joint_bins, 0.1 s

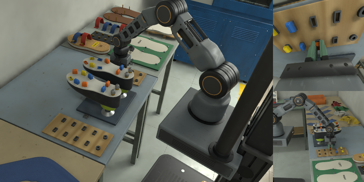R joints 9 52 88 0 41 -111, 564 -81 36, -1 0 -100, -98 -20 1, 11. Torso joints 546. Base. Camera -41 811 830, 36 -67 -65, -83 -55 10

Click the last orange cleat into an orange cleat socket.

127 119 129 128 135 120 0 128 128 128 128
